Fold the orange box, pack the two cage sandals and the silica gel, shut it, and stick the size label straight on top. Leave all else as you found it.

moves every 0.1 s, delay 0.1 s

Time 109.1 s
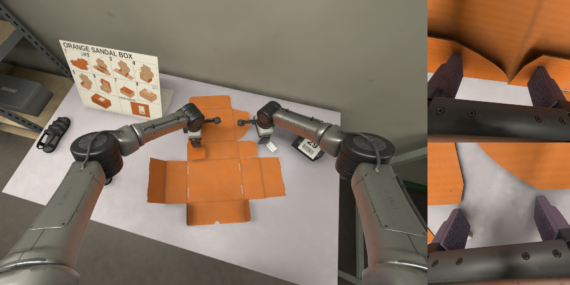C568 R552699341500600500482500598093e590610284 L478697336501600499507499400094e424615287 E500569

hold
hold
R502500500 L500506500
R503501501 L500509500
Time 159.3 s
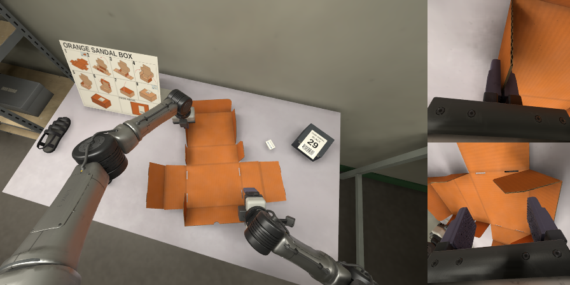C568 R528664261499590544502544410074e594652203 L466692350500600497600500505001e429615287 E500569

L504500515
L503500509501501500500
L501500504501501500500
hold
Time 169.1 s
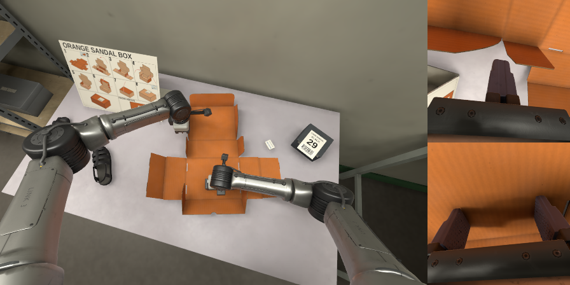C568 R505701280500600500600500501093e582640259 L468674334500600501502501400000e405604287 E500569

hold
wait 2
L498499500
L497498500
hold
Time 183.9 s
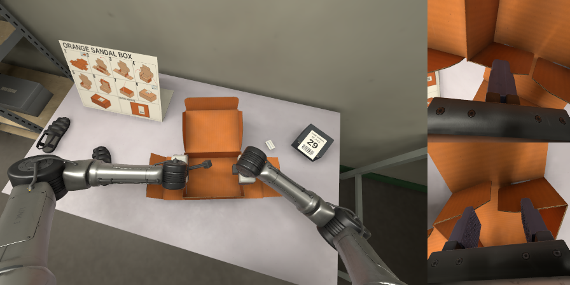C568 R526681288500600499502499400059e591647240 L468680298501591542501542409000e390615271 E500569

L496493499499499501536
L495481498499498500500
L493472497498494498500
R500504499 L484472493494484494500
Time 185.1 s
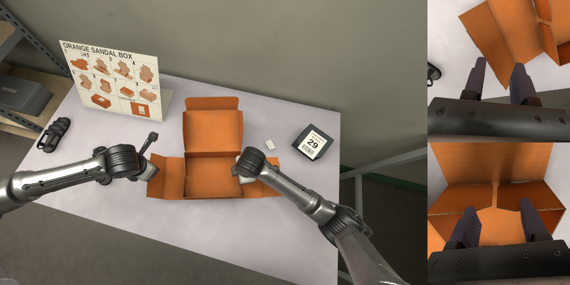C568 R525681288499600500515500401057e592646242 L437662288513599510587493452036e360600246 E500569

L456512494487468481500
L462517495487471481500
L471524496488476481500
L491538497492486482500
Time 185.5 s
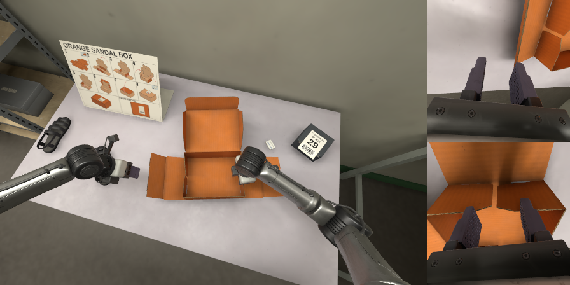C568 R525681288499600499515500401057e592646242 L421669286538592502592462496036e352592232 E500569

L509551499497495483500e509524505
L516550500500500485500
L513539500500500489500
L507522499500500494500
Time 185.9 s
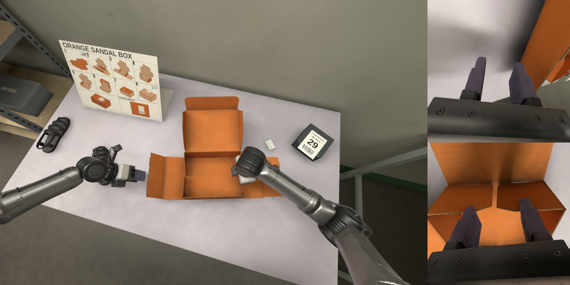C568 R525680288499600499515499401057e592646242 L425688286557582501582443502036e356603234 E500569

hold
hold
hold
hold
hold
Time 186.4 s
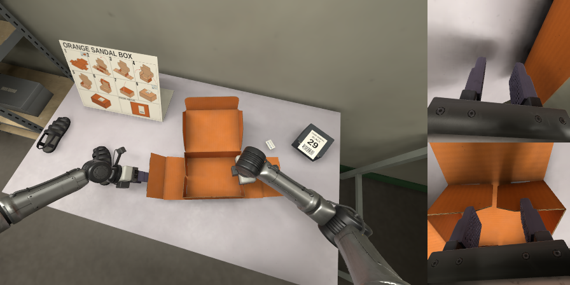C568 R525681288499600499515499401057e592646242 L426690286559581502581441501036e357604234 E500569

L501501500
hold
hold
hold
R500506499 L520505501500500498500
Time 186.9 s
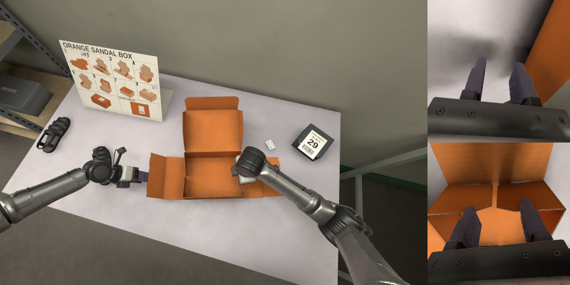C568 R525681288499600499515499401057e592646242 L426690286559581501581441501036e357605234 E500569

R500507499 L538509502500500496500
R501508499 L540504502500500496500
L528495501500500498500
L525486501
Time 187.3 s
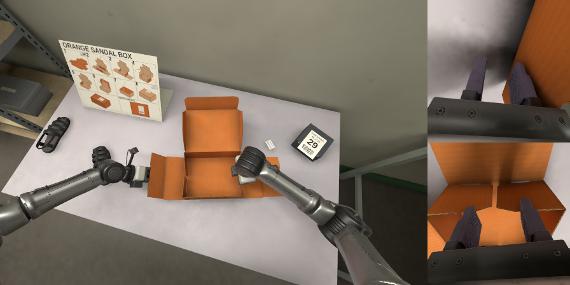C568 R525681288499600499515499401057e592646242 L439692287562578502578438501036e361611237 E500569

L528482500500500501500
L529481500500500503500
L529484500500500504500
L526489500500500505500
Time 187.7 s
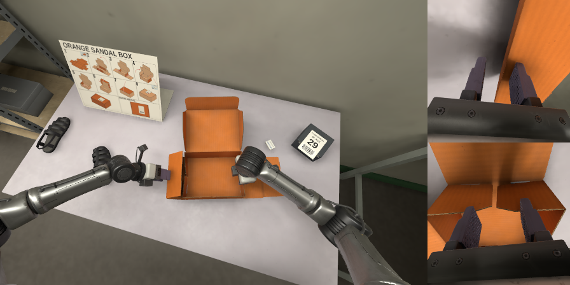C568 R525681288500600499515499401057e592646242 L452684287560580502580440501036e365612243 E500569

L524492500500500505503e511505515
L527488500500500504500
L531483500500500504506
L527490500500500506500
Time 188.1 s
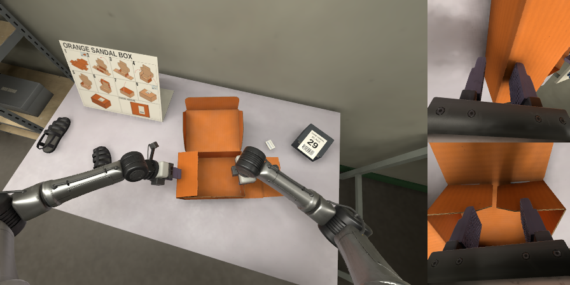C568 R525681288499600499515499401057e592646242 L464678287555584502584445501036e370615249 E500569

L519500500500500508500
R500506498 L511507499499500509500
R500505498 L506510499499500510496
L504511499500500512500
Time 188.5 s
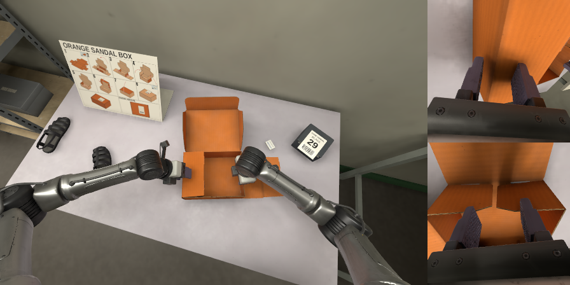C568 R525681288499600499515499401057e592646242 L470679288545589501589455502042e376618254 E500569

L504511499500500514491
L503508500500500514500
L501506500500500513500
L500506500500500511500
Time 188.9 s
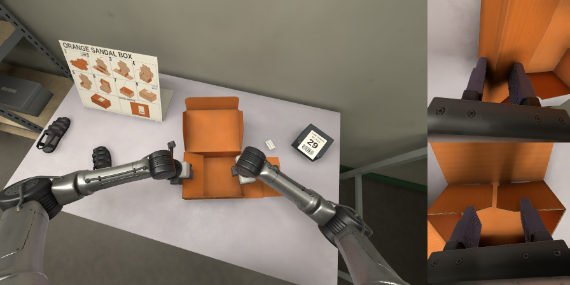C568 R525681288499600499515499401057e592646241 L471683288525597501597475502033e384622260 E500569

L499507499499500511500
L498513499499500514500
R500505498500500500514 L497518499500500517491e523506514
L494518499500500519500
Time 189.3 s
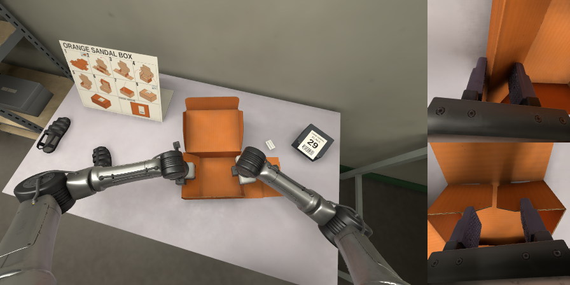C568 R525681288499600499516499401057e592646241 L471687288508600501600492502033e389623263 E500569

L489514499499500519490
L489510499500500518500
R500507498 L490507499500500517500
L492505499499500516500
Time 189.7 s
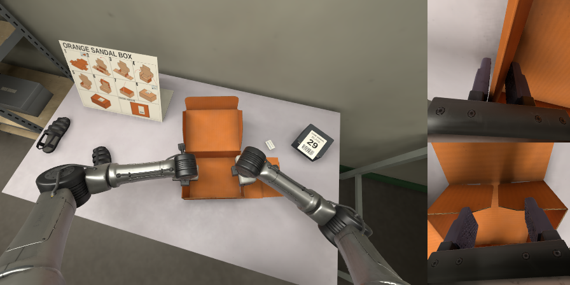C568 R525680288499600500515500401068e592646242 L467692288479598500598521502024e400626269 E500569

L494505499500500514500
L497504499500500509500
L499502499500500504490
L500502499500500501497
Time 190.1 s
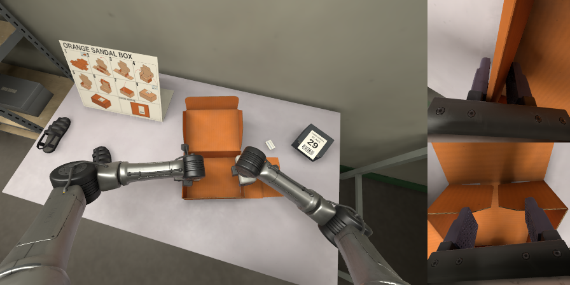C568 R525680288499600500516500401069e592646242 L466693288466594500594534502025e405627271 E500569

L500502499
hold
L500502499499500500490
L500501499499500500490
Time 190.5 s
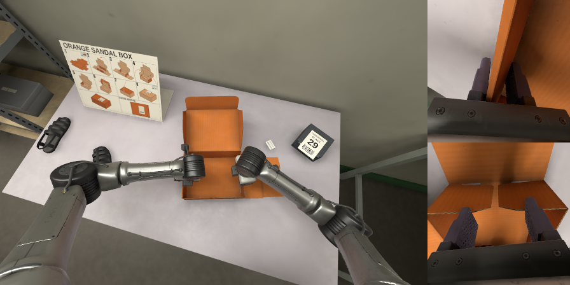C568 R525680288499600500516500401069e592646242 L466693288466594500594534502025e404627271 E500569

hold
L500501499500500501500
hold
hold
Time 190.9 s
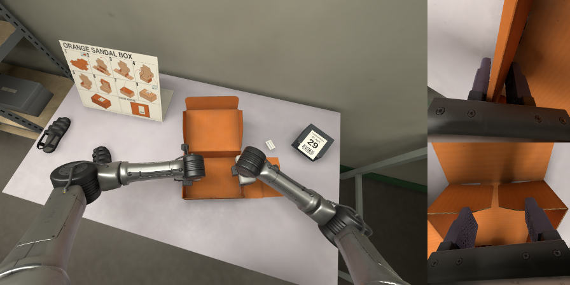C568 R525680288499600500516500401069e592646242 L466693288466594500594534502025e405627271 E500569

hold
hold
L500501499
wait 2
L500501499500500502507
hold
